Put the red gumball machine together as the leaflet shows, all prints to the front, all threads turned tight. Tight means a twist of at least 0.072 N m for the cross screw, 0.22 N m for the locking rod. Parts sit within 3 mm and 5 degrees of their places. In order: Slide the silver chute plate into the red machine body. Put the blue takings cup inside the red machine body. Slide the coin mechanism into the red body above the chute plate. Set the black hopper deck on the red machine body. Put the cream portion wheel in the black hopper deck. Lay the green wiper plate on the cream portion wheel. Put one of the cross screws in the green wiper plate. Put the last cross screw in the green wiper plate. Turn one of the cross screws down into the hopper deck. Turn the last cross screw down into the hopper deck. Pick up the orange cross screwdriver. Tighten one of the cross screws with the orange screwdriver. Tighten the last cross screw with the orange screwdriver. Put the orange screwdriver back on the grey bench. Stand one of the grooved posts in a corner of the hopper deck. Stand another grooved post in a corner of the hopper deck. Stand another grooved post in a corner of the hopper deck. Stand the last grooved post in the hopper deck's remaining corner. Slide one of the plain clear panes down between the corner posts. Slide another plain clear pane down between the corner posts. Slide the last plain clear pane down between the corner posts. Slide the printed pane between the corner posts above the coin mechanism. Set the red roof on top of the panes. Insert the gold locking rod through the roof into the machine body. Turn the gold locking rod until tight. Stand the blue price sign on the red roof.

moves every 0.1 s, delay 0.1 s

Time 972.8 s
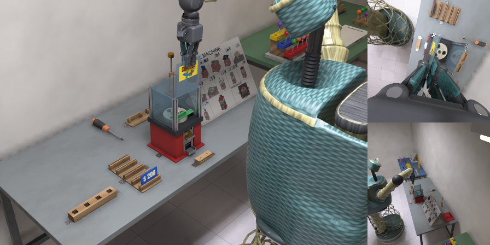C533 R502695645497600497429500570003e614605681

R498502498501500499500
R497503498502500498500
R497504497502500498500
R497503496502500498500
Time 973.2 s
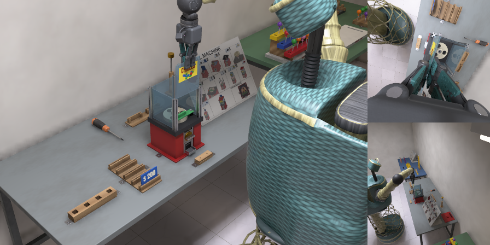C533 R501696645498600499429500570003e612604680

R498501497
hold
hold
hold
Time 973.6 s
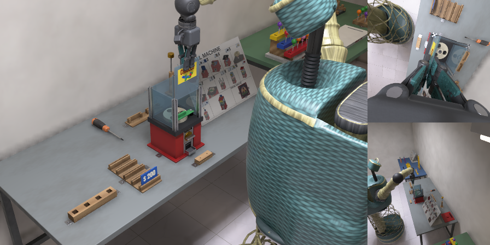C533 R500697644500600500429500570003e609603679

hold
R499510499
R500521499
R500532500e489508507
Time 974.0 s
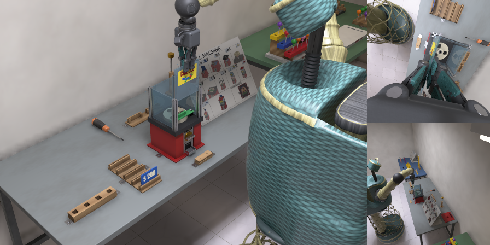C533 R500700644500600500429500570003e609603679

R500538500e486510508
R500541500e484510507
R500540499e484509506
R501537499
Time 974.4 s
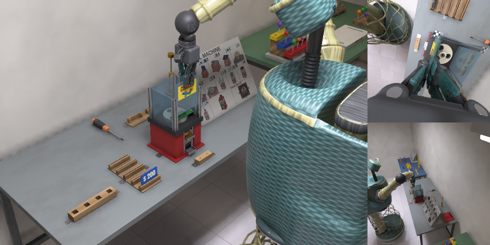C533 R500717644500600500429500570003e603607682

R500532499
R500523499
R499513499
R499505499
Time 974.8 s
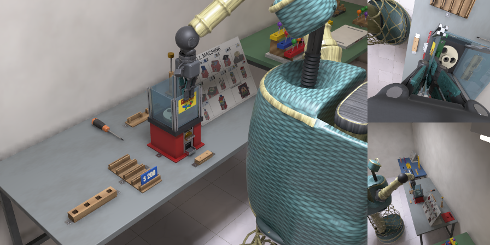C533 R500730644500600501429500570003e596609683

R500502499
hold
hold
hold
